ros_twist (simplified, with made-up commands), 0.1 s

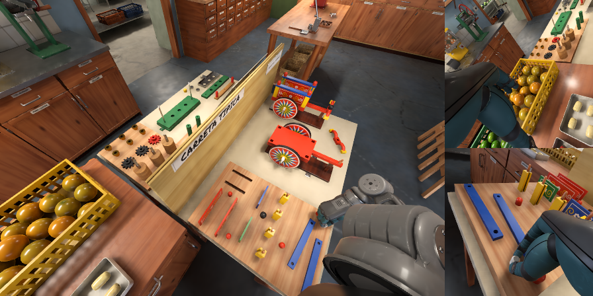R 2 -421 907, -20 17 -96, 65 76 0, 1, tips 15 35 124, 16 58 126, 7 44 67, -10 41 59. L 420 401 1341, 0 0 -100, -88 47 0, 96, tips 15 12 123, 21 -106 124, 4 -106 125, -13 -107 122. Base. Head -48 55. Camera 209 -53 1603, 39 -43 -81, -74 -67 0

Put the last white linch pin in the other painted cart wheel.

right_twist: {linear: {x: 0.035, y: -0.047, z: 0.209}, angular: {x: 0.01, y: 0.00, z: -0.09}}
right_gripper: {position: 0.000}
right_thumb: {thumb_x: 0.000, thumb_y: 0.000, thumb_z: 0.000}
right_index: {index_x: 0.000, index_y: 0.000, index_z: 0.000}
right_middle: {middle_x: 0.000, middle_y: 0.001, middle_z: -0.013}
right_ring: {ring_x: 0.000, ring_y: 0.000, ring_z: 0.000}
left_twist: {linear: {x: 0.000, y: 0.000, z: 0.000}, angular: {x: 0.00, y: 0.00, z: 0.00}}
left_gripper: {position: 0.096}
left_thumb: {thumb_x: 0.000, thumb_y: 0.000, thumb_z: 0.000}
left_index: {index_x: 0.000, index_y: 0.000, index_z: 0.000}
left_middle: {middle_x: 0.000, middle_y: 0.000, middle_z: 0.000}
left_ring: {ring_x: 0.000, ring_y: 0.000, ring_z: 0.000}
cmd_vel: {linear: {x: 0.000, y: 0.000}, angular: {z: 0.00}}
head: {pan: 0.00, tilt: 0.00}
